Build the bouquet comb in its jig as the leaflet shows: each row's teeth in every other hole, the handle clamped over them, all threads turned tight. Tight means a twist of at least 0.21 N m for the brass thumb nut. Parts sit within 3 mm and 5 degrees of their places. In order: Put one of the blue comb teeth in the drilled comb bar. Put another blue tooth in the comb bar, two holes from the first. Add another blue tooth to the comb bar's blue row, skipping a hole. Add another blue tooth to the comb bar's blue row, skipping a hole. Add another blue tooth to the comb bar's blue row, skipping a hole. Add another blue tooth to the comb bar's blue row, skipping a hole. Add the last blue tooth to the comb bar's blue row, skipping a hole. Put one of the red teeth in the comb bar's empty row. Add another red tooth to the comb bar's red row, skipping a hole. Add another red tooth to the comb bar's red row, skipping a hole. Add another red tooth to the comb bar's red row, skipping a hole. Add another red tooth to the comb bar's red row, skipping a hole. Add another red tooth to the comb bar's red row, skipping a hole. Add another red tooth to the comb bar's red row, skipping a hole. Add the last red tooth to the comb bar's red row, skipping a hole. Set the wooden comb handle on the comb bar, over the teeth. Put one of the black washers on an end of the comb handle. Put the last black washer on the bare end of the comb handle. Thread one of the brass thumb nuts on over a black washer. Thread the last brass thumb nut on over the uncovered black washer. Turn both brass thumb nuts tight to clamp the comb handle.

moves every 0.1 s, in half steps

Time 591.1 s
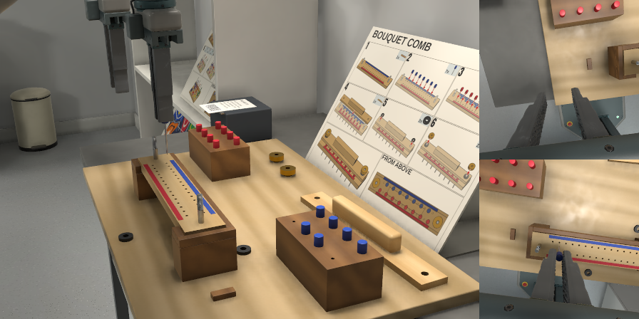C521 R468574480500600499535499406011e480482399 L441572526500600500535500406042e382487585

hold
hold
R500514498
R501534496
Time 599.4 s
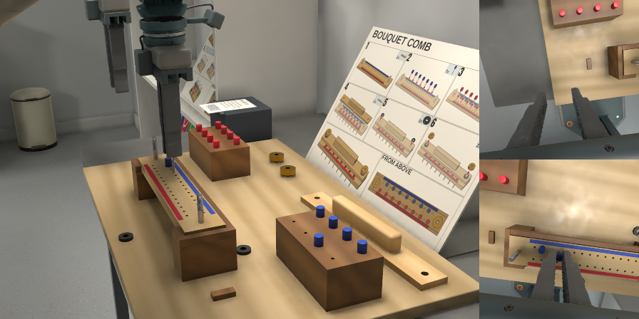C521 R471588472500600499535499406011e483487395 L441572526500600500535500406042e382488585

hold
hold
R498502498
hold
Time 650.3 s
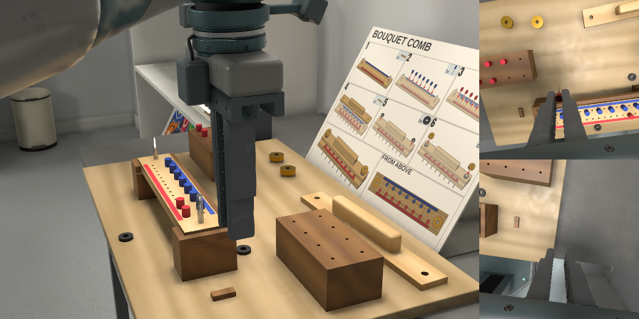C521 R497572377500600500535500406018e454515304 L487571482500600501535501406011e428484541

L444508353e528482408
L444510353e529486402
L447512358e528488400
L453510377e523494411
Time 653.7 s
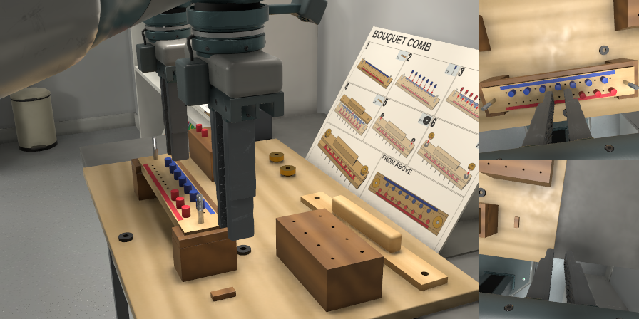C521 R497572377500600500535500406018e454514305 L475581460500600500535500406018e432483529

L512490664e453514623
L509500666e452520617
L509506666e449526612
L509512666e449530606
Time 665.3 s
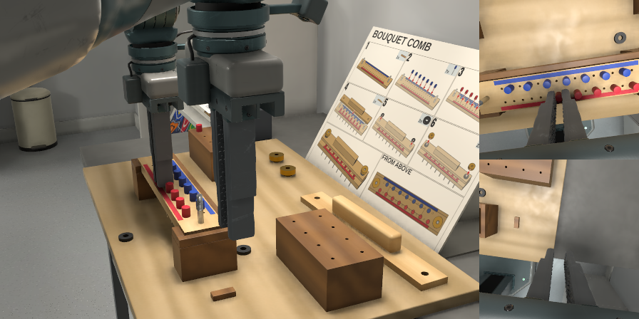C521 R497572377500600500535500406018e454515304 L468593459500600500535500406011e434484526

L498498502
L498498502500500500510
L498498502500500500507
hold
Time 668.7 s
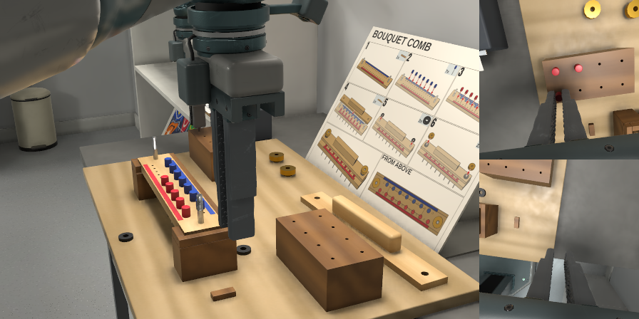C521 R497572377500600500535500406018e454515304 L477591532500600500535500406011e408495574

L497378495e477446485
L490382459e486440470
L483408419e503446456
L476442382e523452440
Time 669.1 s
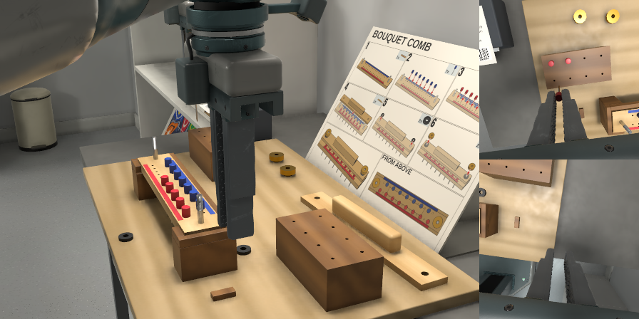C521 R497572377500600500535500406018e454515304 L476574527500600500535500406011e405486570

L475468362e538458430
L471484350e545462424
L471494349e548468418
L469500348e550472413
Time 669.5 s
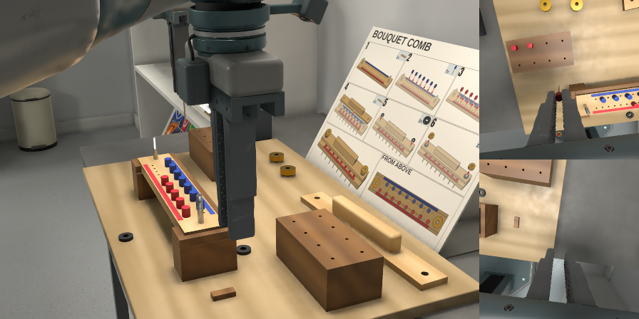C521 R497572377500600500535500406018e454515304 L472570504500600501535501406011e411478558

L469506348e551476407
L469510348e552478401
L471514352e550484400
L476516376e544490411
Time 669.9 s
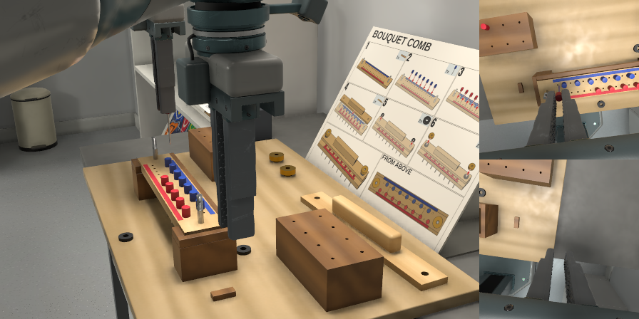C521 R497572377500600500535500406018e454515304 L468571479500600501535501406011e419474542

L480516406
L486512444
hold
hold
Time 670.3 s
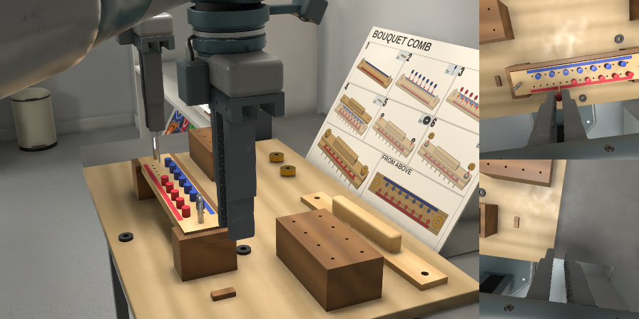C521 R497572377500600500535500406018e454514305 L466573467500600500535500406011e423473533

hold
hold
L498498500
L498508500
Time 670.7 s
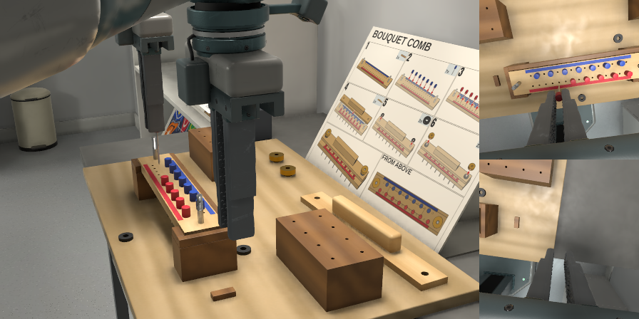C521 R497572377500600500535500406018e454515304 L466574467500600500535500406011e423473533

L498524500
L498544500
L498556500
L498570500e529530488
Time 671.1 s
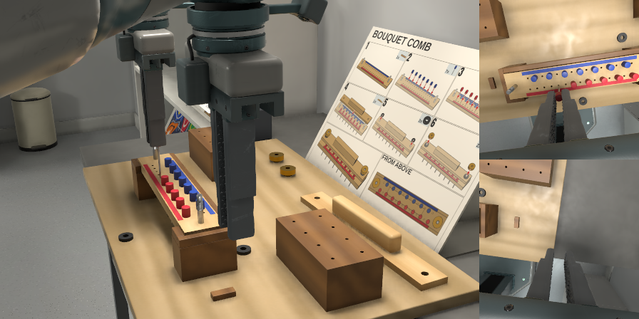C521 R497572377500600500535500406018e454515304 L466581466500600500535500406011e426476533

L498586500e534536483
L498582500
L496556501
hold
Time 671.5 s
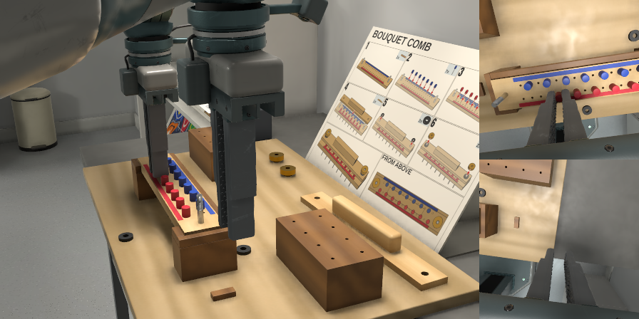C521 R497572377500600500535500406018e454515304 L466592466500600500535500406011e430481530

hold
hold
L498498500
L498498500500500500510
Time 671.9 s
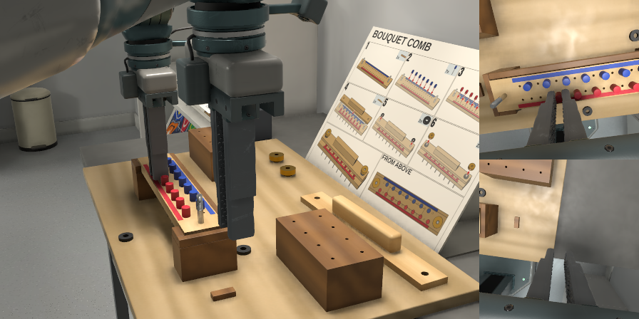C521 R497572377500600500535500406018e454515304 L466593466500600500535500406011e430481530

L498498500500500500507
hold
hold
L498494502
L499470504
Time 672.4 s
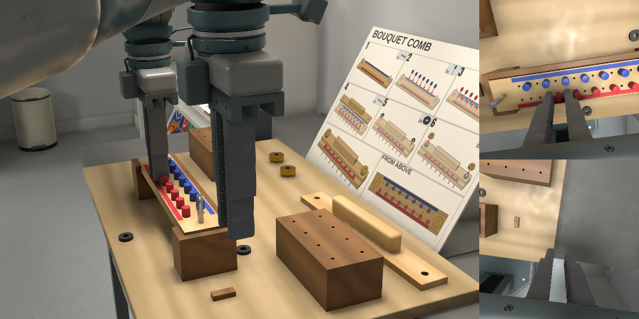C521 R497572377500600500535500406018e454515304 L466593466500600500535500406018e431481530

L501446513
L516438550
L531450593e466500572
L546470629e466516591
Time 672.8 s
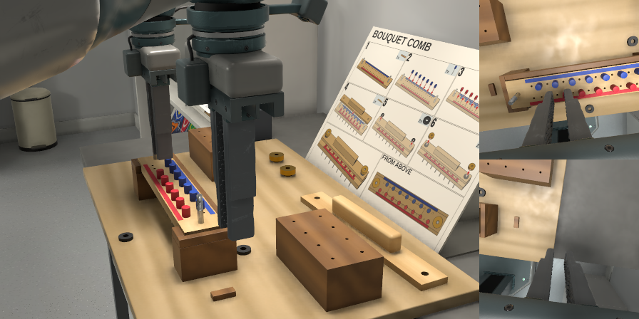C521 R497572377500600500535500406018e454515304 L468585472500600500535500406018e426479537

L554486647e468526593
L555498651e472536590
L555506651e476542585
L555512651e477546577
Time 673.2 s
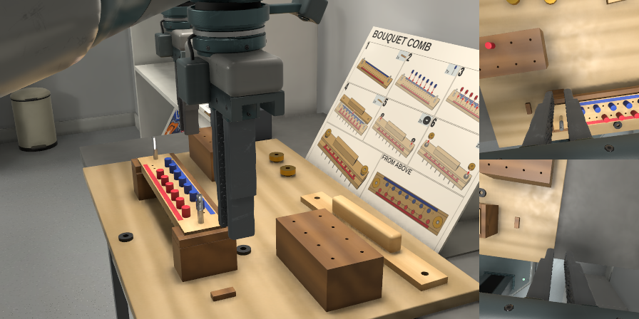C521 R497572377500600500535500406018e454515304 L477583496500600499535499406018e421484552

L553516651e481548570
L553522651e485552562
L551530642e491554551
L537546604e501550535
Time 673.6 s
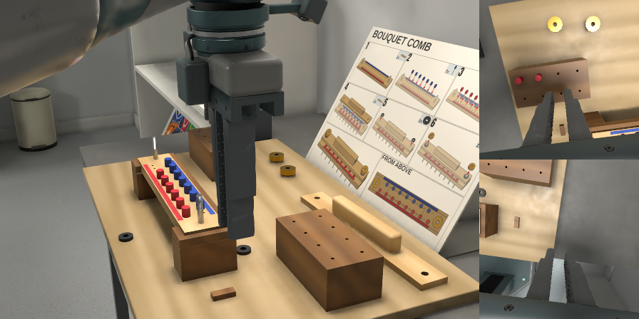C521 R497572377500600500535500406018e454515304 L487587520500600499535499406018e418492563

L520556560
L505546524
hold
L498508500
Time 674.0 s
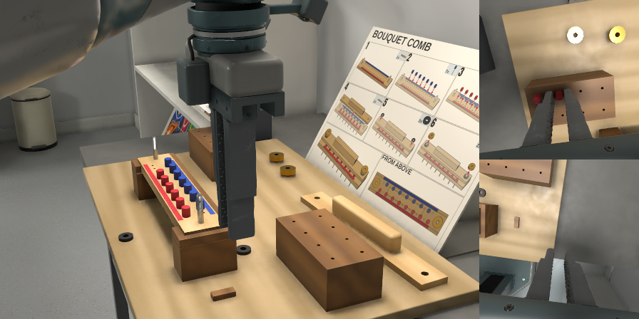C521 R497572377500600500535500406018e454515304 L489594527499600500535500406018e419497565

hold
hold
L498500502
hold
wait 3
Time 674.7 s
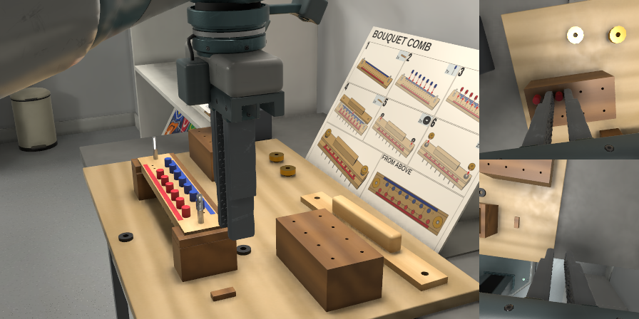C521 R497572377500600500535500406018e454515304 L489595527500600500535500406018e419498565

L498498502500500500482
hold
hold
hold
L496484501
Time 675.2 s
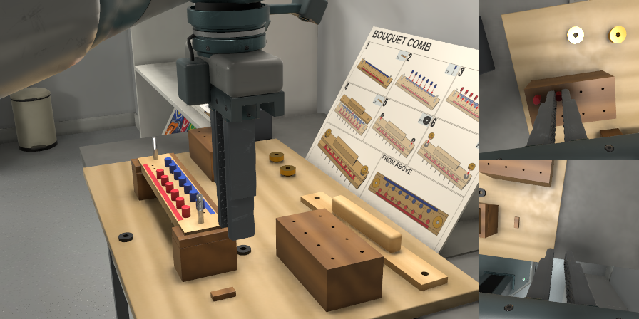C521 R497572377500600500535500406018e454515304 L489595527500600500535500406011e419498565

L496454501
L498414502
L496376499e476448489
L485372476e476438478
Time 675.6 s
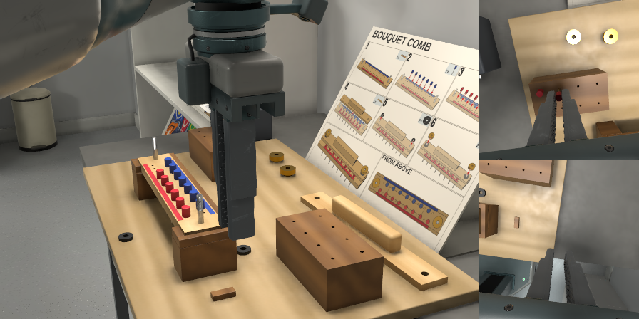C521 R497572377500600500535500406018e454515304 L489584527500600500535500406011e416493565

L463398433e482436468
L444436392e492442459
L431470366e502448451
L427490357e510456445
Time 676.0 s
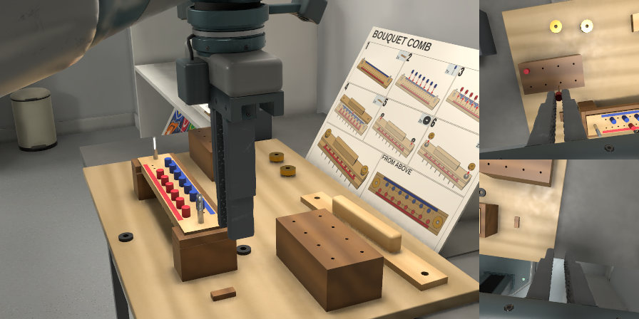C521 R497572377500600500535500406018e454515304 L483571513500600501535500406011e414482559

L423502354e515460438
L423508354e521464431
L423512354e525466423
L429512366e527472424
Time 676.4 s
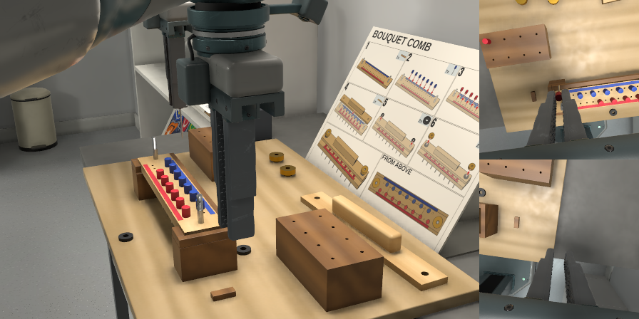C521 R497572377500600500535500406018e454515304 L471572489500600501535501406011e416475548

L440512389e523478433
L456508421
hold
L487502483
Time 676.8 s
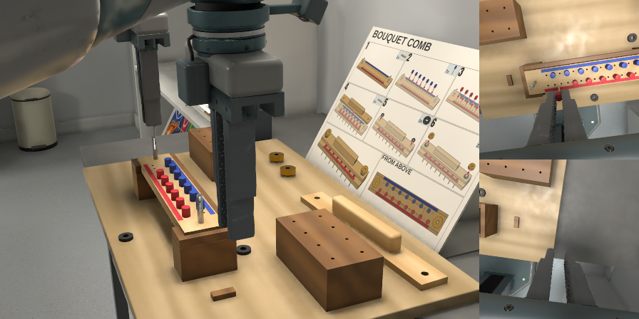C521 R497572377500600500535500406018e454515304 L463574474500600501535501406011e419472538

hold
hold
hold
hold
hold
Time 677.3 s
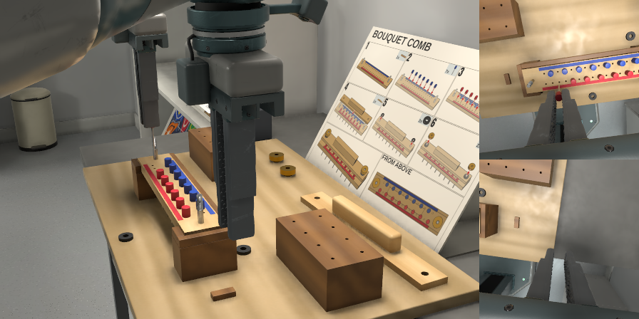C521 R497572377500600500535500406018e454515304 L463574474500600500535500406011e419472538

L498516500
L500534500
L498552500
L498562500
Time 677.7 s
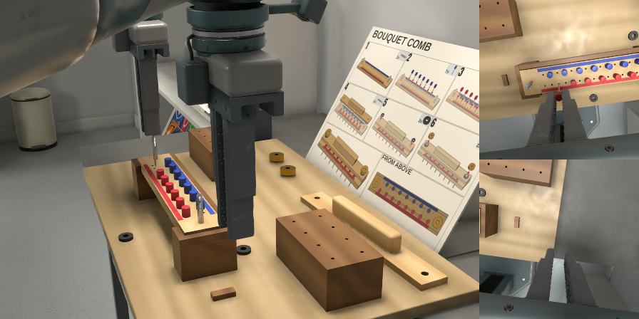C521 R497572377500600500535500406018e454515304 L463578473500600500535500406011e421474538

L498578502e534532487
L498588500e538536484
L498568502
L496540501
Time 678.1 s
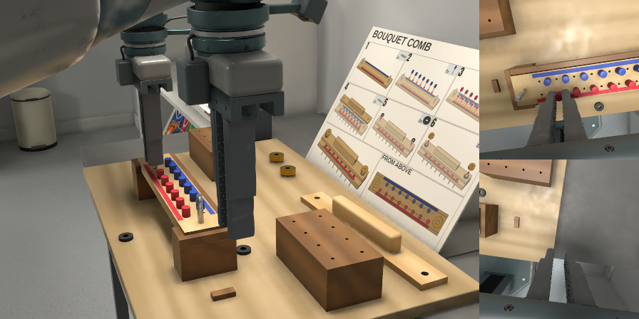C521 R497572377500600500535500406018e454515304 L463591473499600500535500406011e426479536

hold
hold
hold
hold
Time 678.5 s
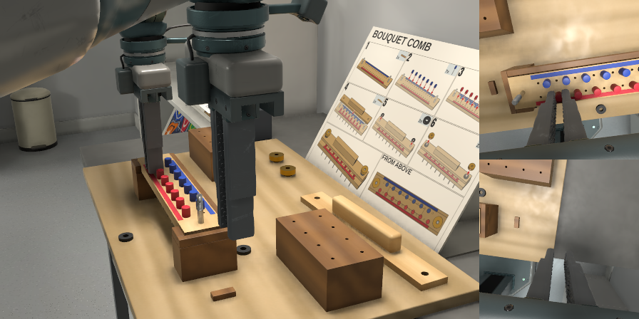C521 R497572377500600500535500406018e454515304 L463593473500600500535500406011e427479536

L498498500500500500510
L498498500500500500507
hold
hold
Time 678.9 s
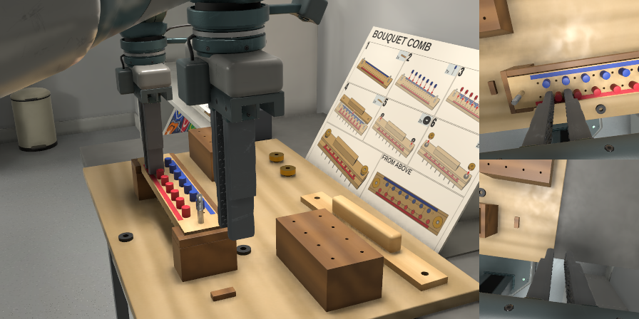C521 R497572377500600500535500406018e454515304 L463593473500600500535500406018e427480536

L498482502
L499454504
L508434530
L523430573e458488561
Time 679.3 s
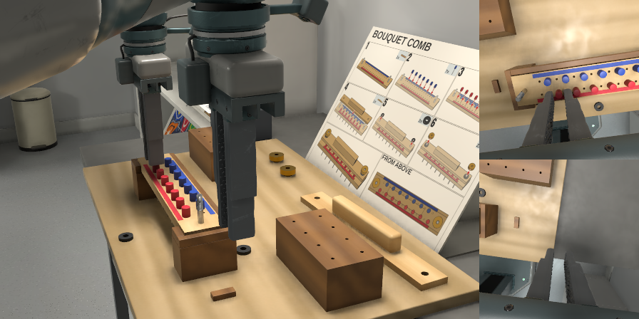C521 R497572377500600500535500406018e454514304 L464588474500600500535500406018e425478537

L539446615e455506584
L549468642e457522593
L553488653e464536592
L554502657e469544585
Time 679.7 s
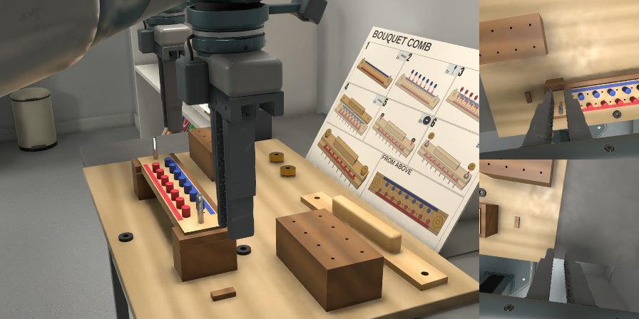C521 R497572377500600500535500406018e454515304 L471581494500600499535499406018e417480552

L556510655e475548578
L556516657e478552571
L554526655e485556562
L553536653e490558555
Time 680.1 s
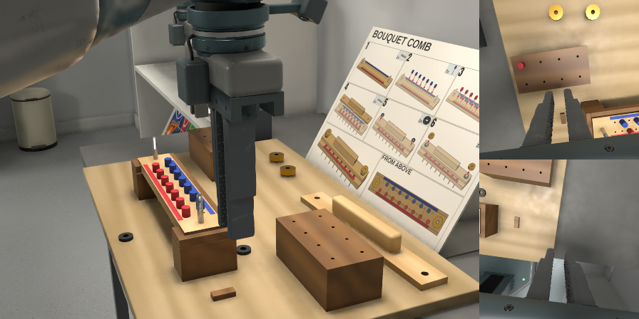C521 R497572377500600500535500406018e454515304 L480583519500600499535499406018e413488564

L542550626e500568547
L527564582e508574541
L512562539e513564527
L503540513e512540513
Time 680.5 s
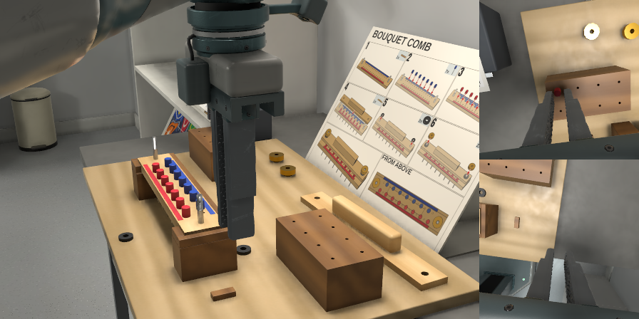C521 R497572377500600500535500406018e454515304 L486593535499600499535500406018e413499571

Le505516505
L498504502500500498500
hold
hold
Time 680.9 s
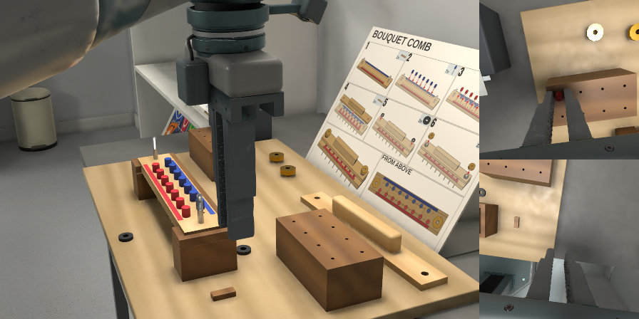C521 R497572377500600500535500406018e454515304 L486595535500600500535500406018e414501572

R514506528500516500500 L498500502500500500482
R533516554500534500512
R558528590498558500500e570446583
R575538615500574500500e587440611 L498494502
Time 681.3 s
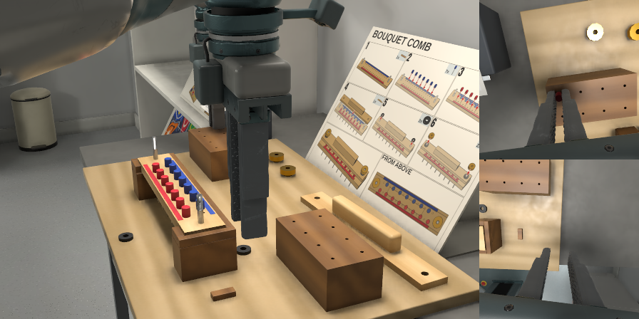C521 R502574384500600500521500402030e460511310 L486595535500600500535500406011e414501572

R585542629500584500500 L498466502
R587546636500588498500 L498430502
R589546636500588498500 L498386502e480450489
R589548638501588496500 L495360493e478438481
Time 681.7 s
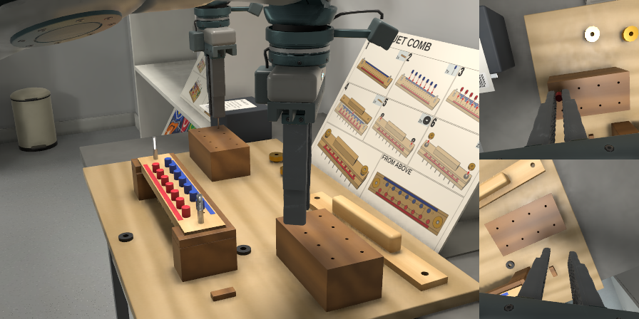C521 R516581405499600499474499404030e474503332 L486587536500600500535500406011e412497572

R589548638501588496500 L488372452e491436465
R589550638501590496500 L478408403e506444452
R591550636501590496500 L466450364e523452442
R588552632503586497500 L456482343e528458436
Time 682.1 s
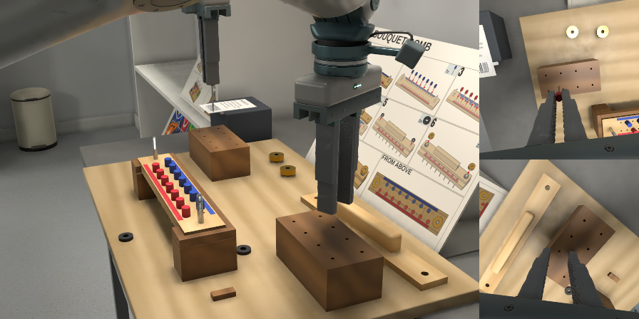C521 R530589427499600499431498428030e486502357 L484570524500600500535500406011e411486565

R576548613503574497500e547552633 L441500340e530464437
R556542590503558497500e535554604 L428510343e526466438
R535526557501536496500 L412516348e521466439
L404518357e519466439
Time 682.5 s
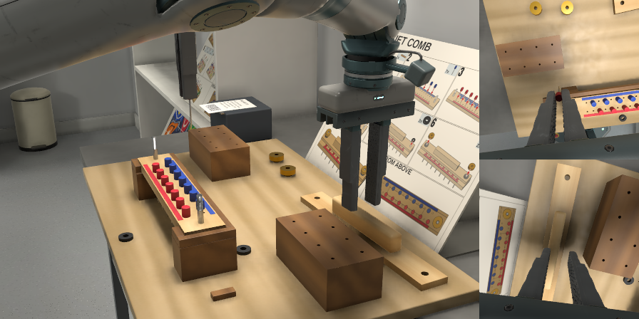C521 R541597443499600499410499457030e492509376 L474571499500600501535501406011e415479555

L407518380e516472446
L421516409e513478458
L449510444
L473506474
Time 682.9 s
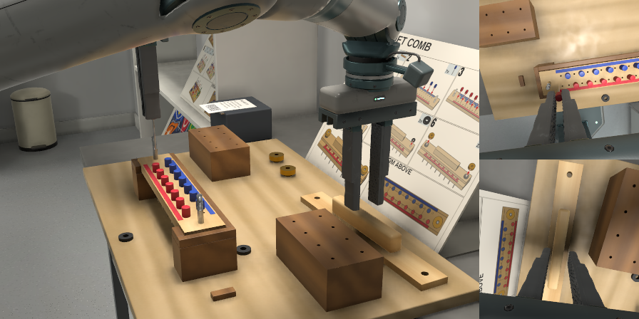C521 R542597444500600500409500459030e493509377 L461573482500600501535501406011e416474547

hold
hold
L496498501
hold
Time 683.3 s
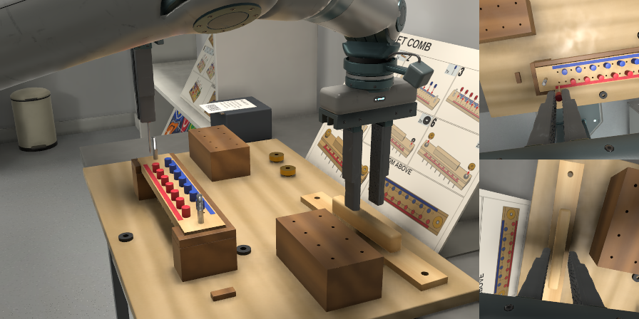C521 R542597444500600500409500459030e493509377 L460574481500600500535500406011e416474546

hold
hold
L498498500
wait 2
L500514500
L502532500
